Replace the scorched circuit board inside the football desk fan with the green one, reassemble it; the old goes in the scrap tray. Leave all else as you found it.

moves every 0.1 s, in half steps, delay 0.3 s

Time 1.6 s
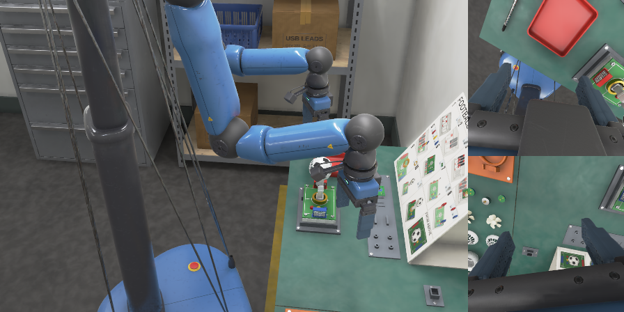C537 R557712463500600500475500597094e490679500 L552731578500600500524500403094e476675604

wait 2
L499500502 B500500499
B500500498
L500500504500498500500 B500501497
L501498505 B500501496
L500498507500498500500 B499501495
L499500509500498500500 B499501495
L498500508500498500500 B500501494
L499498509500496500500 B500501493
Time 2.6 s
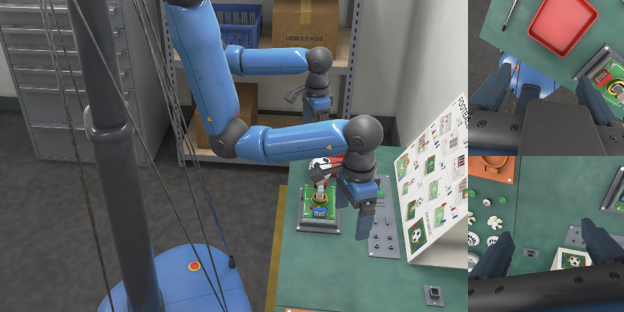C537 R556712462500600500476500597094e490679500 L552731578500600500524500403094e477675604

L501500510500496500500 B499501492
L500500512500496500500 B499501491
L499498513500496500500 B499501490
L498500515500496500500 B499502489
L498500515500496500500 B499502488
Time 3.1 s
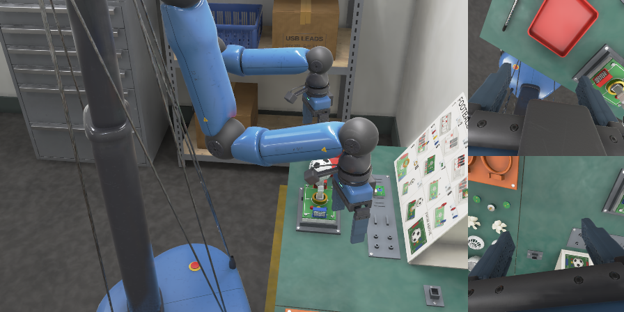C537 R553712460500600500479500598094e488679499 L552731578500600500525500403094e477675605

L497500517500496500500 B499502488
L498500518500494500500 B499502487
L498500518500494500500 B499502486
L500498519500494500500 B499502486
L499498521500494500500 B499503485
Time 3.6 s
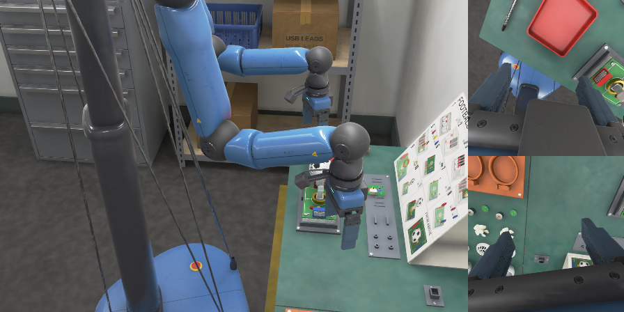C537 R548712455500600500483500599094e484679497 L552731578500600500524500403094e477676605

L499500521500494500500 B499503484
L498500522500494500500 B499503483
L497500524500494500500 B499502483
L498500522500492500500 B499503482
L500500523500492500500 B499503481
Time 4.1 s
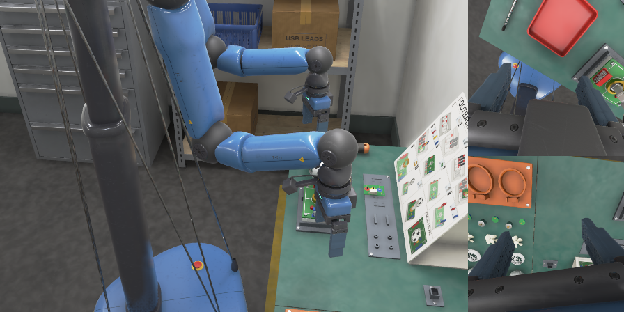C537 R541712450500600500488500599094e480679496 L552730578500600500524500403094e477676606

L499498525501492498500 B498503481
L498500527501492498500 B498503480
L498500527502492501500 B498503480
L498498527500492500500 B499503479
L499498528500492500500 B499503479
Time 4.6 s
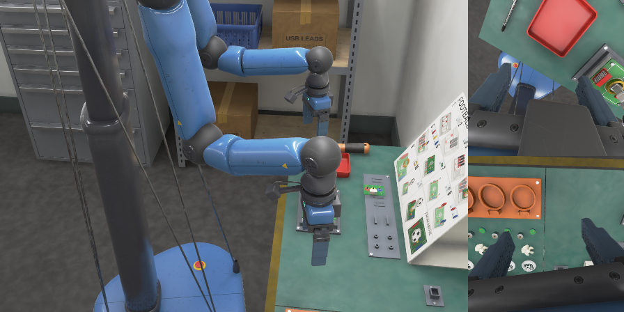C537 R532712445500600500496500600094e474679495 L552730578500600500524499403094e478677607

L499500528500492500500 B499504478
L498502529500492500500 B498504478
L497500531500490500500 B498504478
L497498531500490500500 B498503477
L498498529500490500500 B498503476
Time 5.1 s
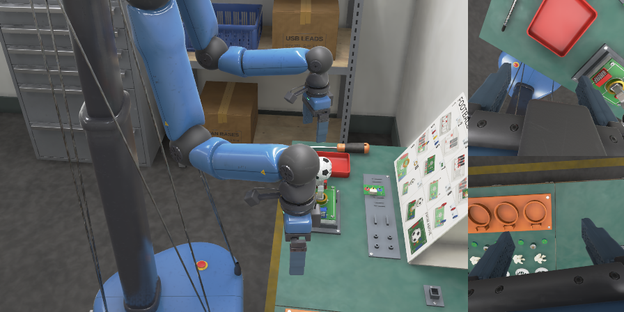C537 R521712439500600500504500600094e468679494 L552730577500600500524500403094e478678608

L498500529502490501500 B498504476
L497500531502492501500 B499504477
L497500531500492500500 B499504477
L499500532500490500500 B498504476
L499500532500490500500 B498504475
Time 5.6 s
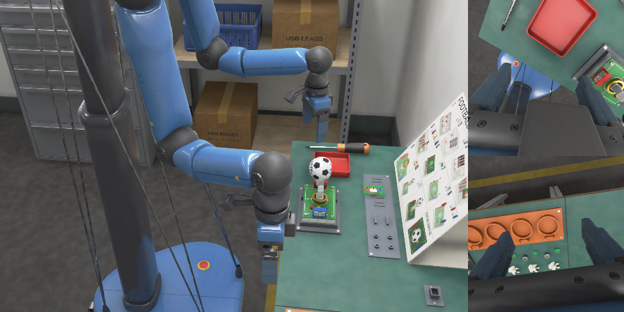C537 R508712434500600500513500599094e460679493 L552730577500600500525500403094e479679609

L496500533500490500500 B498504475
L497498531500490500500 B498504476
L497500531501490498500 B498504476
L497500531500490500500 B499504475
L499500532500490500500 B499504475
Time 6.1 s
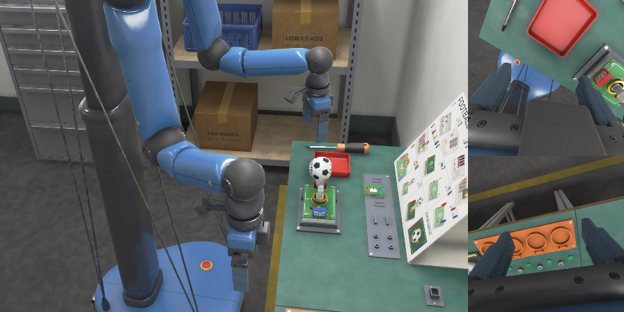C537 R495712430500600500522500598094e453679493 L552731578500600500524500403094e479680610

L499500532500490500500 B498504475
L499500532500490500500 B498503476
L497498531500490500500 B498503476
L497498531502490501500 B498504476
L497500531502492501500 B498504475
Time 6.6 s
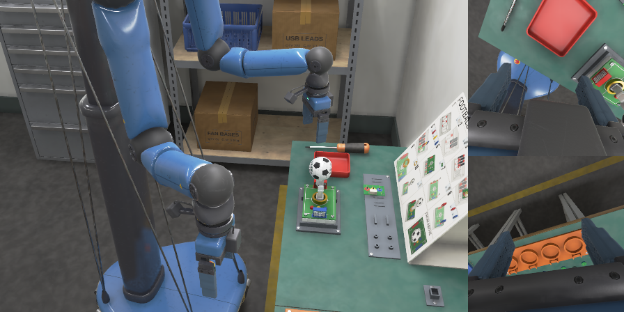C537 R481712427500600500531500595094e445679494 L552731577500600499524499403094e480680611

L499500532500492500500 B498504476
L499500532501490498500 B498504477
L497500531501490498500 B499504477
L497500531500490500500 B499504477
L498500529500492500500 B498504477
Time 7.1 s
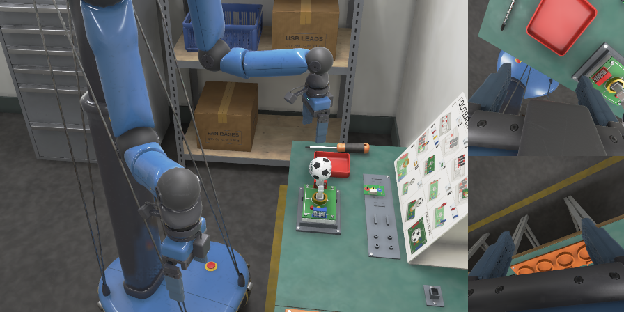C537 R467712425500600500540500592094e437679495 L552730577500600500524500403094e480681611

L499500528500492500500 B498503477
L499500528500490500500 B499503478
L498500527500490500500 B499503479
L498500527502492501500 B498503479
L499500528502492501500 B498503479
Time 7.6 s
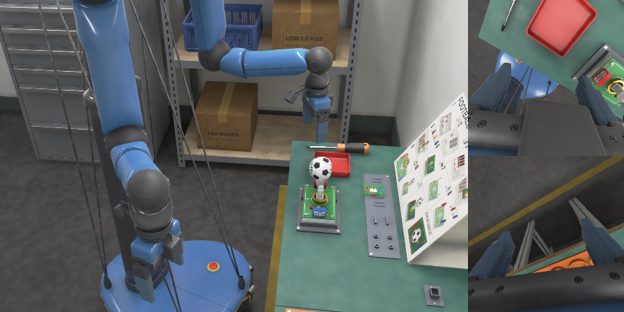C537 R455712425500600500547500588094e431679498 L552731577500600500524500403094e480681611

L498498527500492500500 B498504480
L498498527500492500500 B499504481
L499500525500494500500 B499503481
L500500523500494500500 B499502482
L500500523500492500500 B498503482
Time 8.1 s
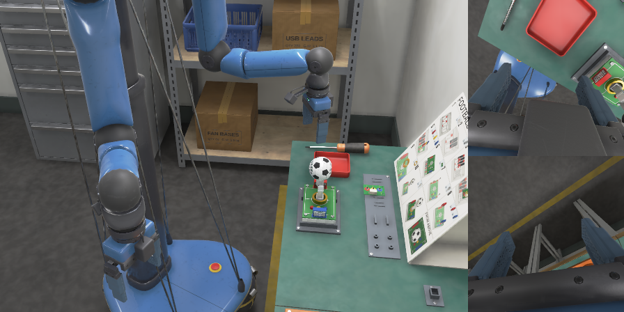C537 R443712426500600500555500584094e424679500 L552731577500600500524500403094e480681611

L499500521501492498500 B499503483
L499500521501494498500 B499503484
L498500522500494500500 B499502485
L499500521500494500500 B498502485
L498498518500494500500 B499502485
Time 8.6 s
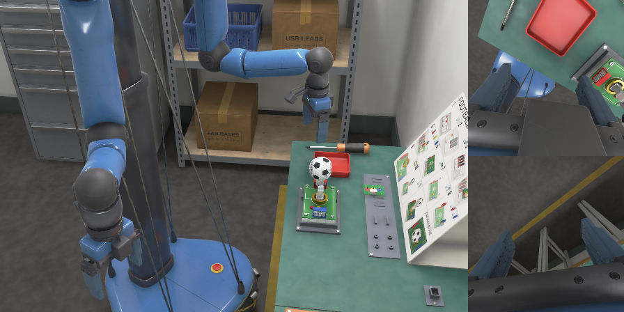C537 R431712427500600500561500579094e419679503 L552731577500600500524500403094e480681611

L500498516500496500500 B499502486
L500500516500496500500 B499502487
L500500516500494500500 B499502488
L498500515 B499502489
L499500513502496501500 B499502490
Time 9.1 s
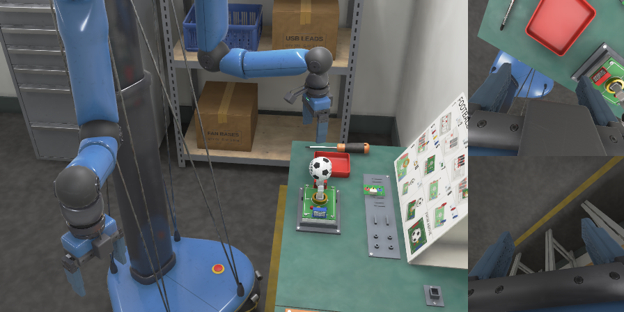C537 R423712429500600500565500576094e415679505 L552730577500600500524500403094e480681610

L500500512502496501500 B500502491
L500500512500496500500 B500501492
L501500510 B499501492
L500500507500498500500 B499501493
L498498508500498500500 B500501494
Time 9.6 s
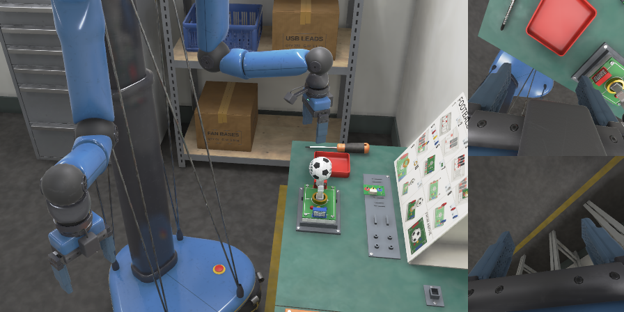C537 R417712431500600500568500573094e412679507 L552730577500600500524500403094e480681610

L499498509500498500500 B500501495
L501500505500498500500 B499501496
L500500504 B499500497
B500500498
L499500502 B500500498
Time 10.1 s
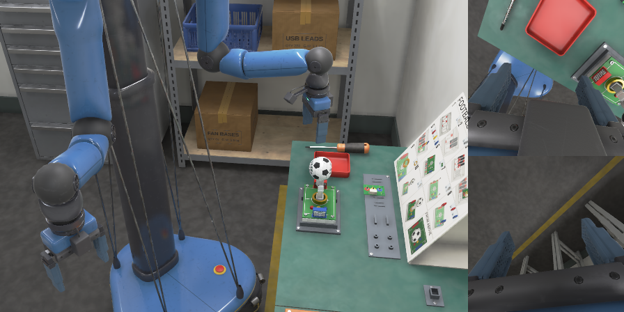C537 R413712432500600500570500571094e411679508 L552730577500600500524500403094e480681609

hold
hold
hold
L514506516499506502492
L527512533495514504477
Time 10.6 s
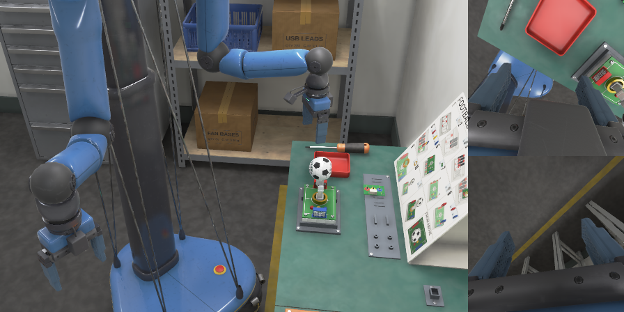C537 R412712432500600500571500570094e410679508 L552731576500600500523500403094e479681609

L540516546491522506500
L550520556491528506462
L554522561491528506500
L556522562491528506463
L554526561491528506500
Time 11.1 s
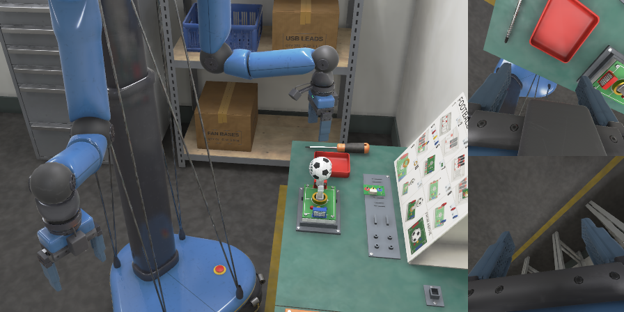C537 R412712432500600500571500570094e410679508 L557733583497600496514497401094e483681607

L551530555491526504489
L539534533493518503500
L525536513497510501500
L511522502
hold
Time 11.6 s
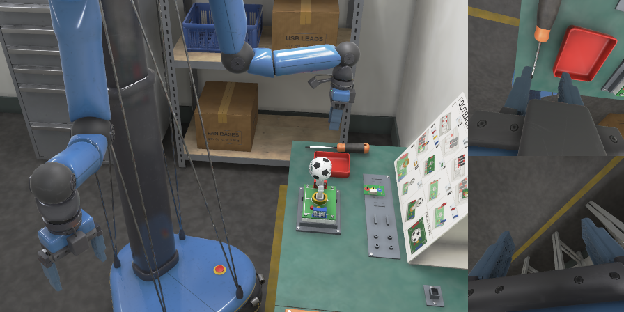C537 R412712432500600500571500570094e410679508 L572740599489599488488487402040e499680606

hold
hold
L507520497500500493500
L513542494498500487500
L515554491498500487500
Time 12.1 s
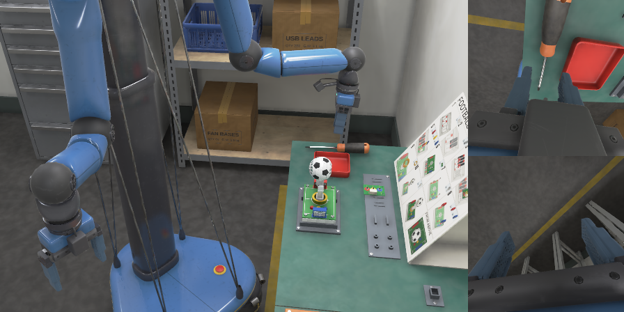C537 R412712432500600500571500570094e410679508 L575745601488598488483486402040e503680606

L519558488499500490500
L519550488500500493500
L518540490
L510524495
L504508498
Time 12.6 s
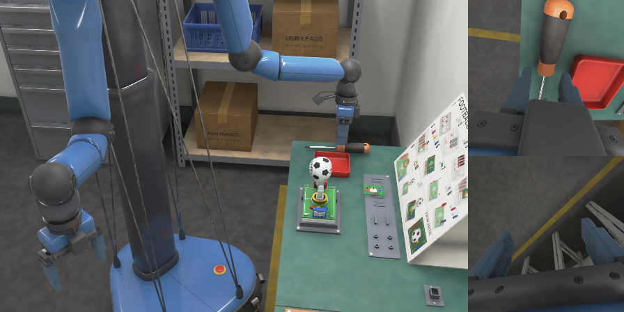C537 R412712432500600500571500570094e410679508 L578757599496599487482486403040e503680606

L500502500
hold
hold
L500498500500498500460
L500500500
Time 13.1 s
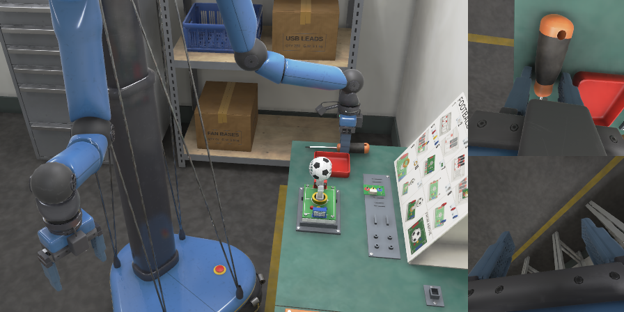C537 R412712432500600500571500570094e410679508 L581763598497599487482487403040e506679606

hold
hold
L500500500
hold
hold
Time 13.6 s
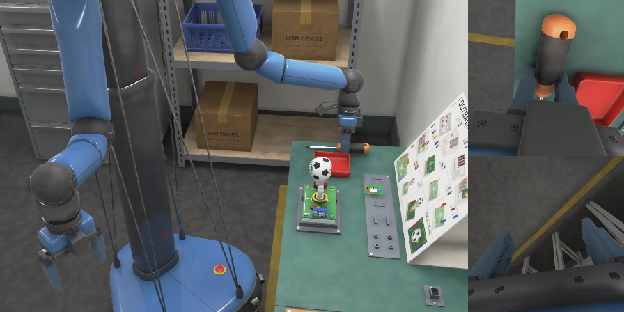C537 R412712432500600500571500570094e410679508 L581763598498599487483487402030e506679606

R522504518502508492500 L490474505500502500500
R545510537502518485495 L477444511497502501500
R563516555506526478500 L465422519
R573516565511532474491 L459410517498506499500
R579514570514534473500 L461418495496530495500
R583512572515532472488 L466436467491556492500
R583510572515532472500 L473454448488568488500
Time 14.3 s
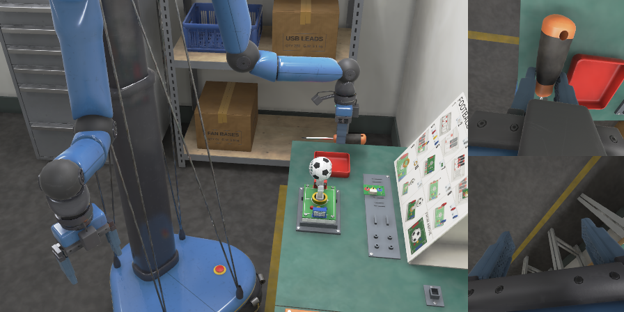C537 R419713438508600501577494564094e410680515 L578754599498599486482486403030e499680606

R583508572515532472497 L478464444488572485500
R583504572517532473500 L479468443486574484500
R580500572517530473497 L479468443487574483500
R577496573518530471500 L478468444486572480500
R579494574519530472497 L477468446487572478500
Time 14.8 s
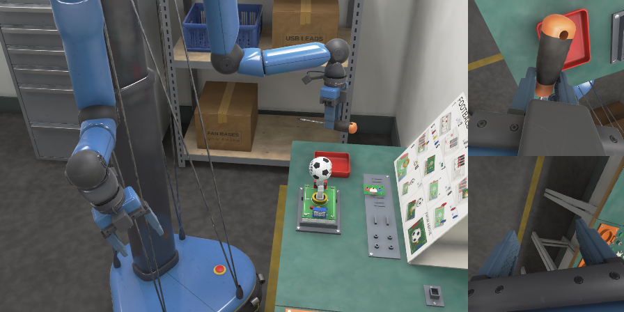C537 R443717459536593508587463531079e409681532 L568735591498598479436483425030e489681606

R579492574521530473500 L478468444487572478500
R577490573521528473496 L477468442487572476500
R576486575521526473500 L477468442486572473500
R575484574523526474497 L478466444486570473500
R573484575526524473500 L480466445487568471500
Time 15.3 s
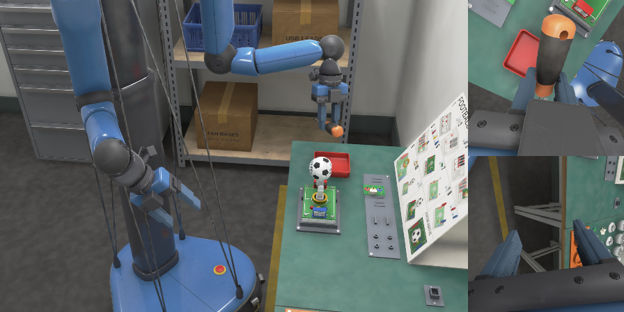C537 R465716480560579509580439498073e403679549 L562727575499595469401494487030e484681606

R573482575528520473497 L478468444488568469500
R575482574530518474500 L478468444489568468500
R575482574530518474497 L478466444488568467500
R573482575530516474500 L478466444489566465500
R572482574532514475497 L480468445489564465500
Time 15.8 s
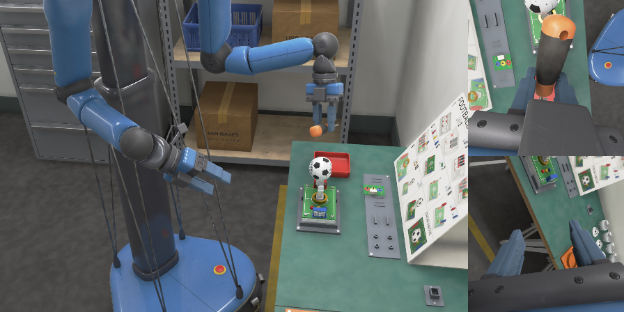C537 R486712500579560509559427465063e388675556 L556718559500591458417523551030e481681608

R573482575532514475500 L481472454489556468500
R573482575532512475497 L487478464491542476500
R573482575535510474500 L494488480496522488500
R570482573533508476500 L499496495498506496500
R562484564527506479500
